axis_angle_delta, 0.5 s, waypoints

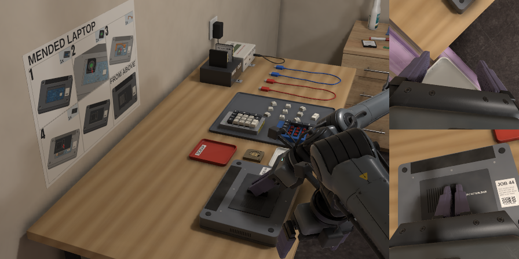R 554 -12 55, 68 0 -73, 0 -100 0, 11. L 390 231 130, 23 -27 -93, -81 -59 -3, 94. Camera 312 979 797, 33 -80 -50, -92 -38 0

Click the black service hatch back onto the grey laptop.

right position: 0.0 0.1 -1.2; rotation: 0.28 -0.96 -0.06 0.2; gripper: 0.0
